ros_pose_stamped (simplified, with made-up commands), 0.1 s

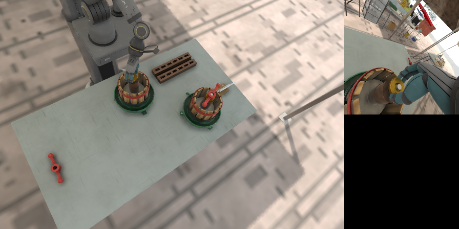R 392 -10 993, -2 -2 -100, 50 -87 1, 35, tips 13 13 105, 20 60 105, 5 61 105. Base. Camera 856 -231 1775, -25 32 -92, 56 82 13
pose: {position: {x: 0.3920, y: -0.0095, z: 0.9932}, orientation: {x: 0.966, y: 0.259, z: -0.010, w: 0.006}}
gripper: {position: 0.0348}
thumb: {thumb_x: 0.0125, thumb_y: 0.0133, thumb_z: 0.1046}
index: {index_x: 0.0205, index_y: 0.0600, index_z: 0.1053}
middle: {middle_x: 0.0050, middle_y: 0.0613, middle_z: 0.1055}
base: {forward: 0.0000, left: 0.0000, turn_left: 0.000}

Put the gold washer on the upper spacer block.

pose: {position: {x: 0.3916, y: -0.0089, z: 0.9771}, orientation: {x: 0.966, y: 0.260, z: -0.010, w: 0.006}}
gripper: {position: 0.0199}
thumb: {thumb_x: 0.0136, thumb_y: 0.0298, thumb_z: 0.1019}
index: {index_x: 0.0191, index_y: 0.0523, index_z: 0.1040}
middle: {middle_x: 0.0050, middle_y: 0.0527, middle_z: 0.1031}
base: {forward: 0.0000, left: 0.0001, turn_left: 0.000}
